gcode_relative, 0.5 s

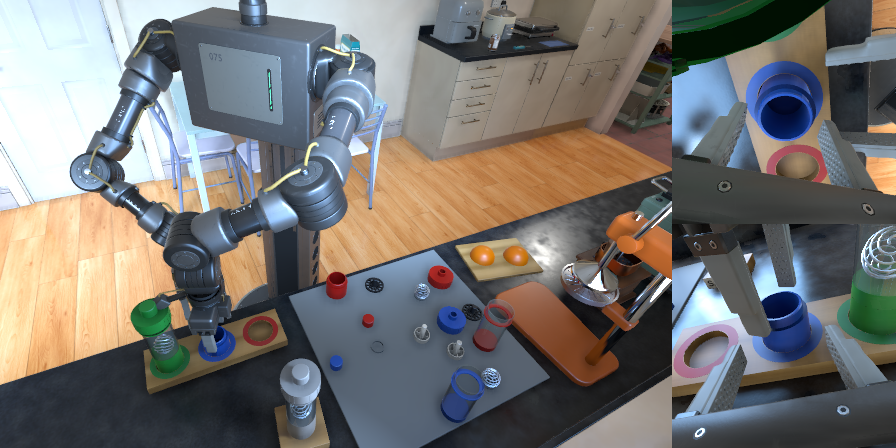R 513 84 56, 66 67 -35, 71 -70 0, 74. L 550 126 76, -1 0 -100, -93 -36 1, 66. Base. Camera 945 514 835, -73 -22 -65, -34 94 5

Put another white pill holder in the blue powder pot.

T2 G91 G1 X-36.9 Y77.6 Z11.8 A0.1 B-0.3 C3.2 S30.1
